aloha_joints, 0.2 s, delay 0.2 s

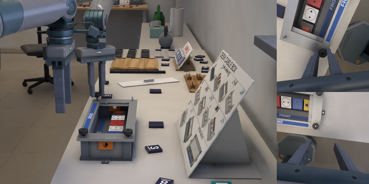R joints 108 68 -97 130 -78 93 63, 443 -342 178, 0 0 -100, -1 -100 0, 70. L joints 105 20 -108 117 -82 73 34, 486 31 99, 0 0 -100, -87 -50 0, 24. Torso joints 599. Base. Camera 672 -1434 533, -3 96 -28, 100 3 0
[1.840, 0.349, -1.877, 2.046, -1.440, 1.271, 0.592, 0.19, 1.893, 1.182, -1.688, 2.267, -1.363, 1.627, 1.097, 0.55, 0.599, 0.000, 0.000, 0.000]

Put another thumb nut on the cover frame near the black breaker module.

[1.833, 0.349, -1.884, 2.049, -1.451, 1.266, 0.596, 0.00, 1.893, 1.182, -1.688, 2.267, -1.363, 1.628, 1.097, 0.55, 0.599, 0.000, 0.000, 0.000]
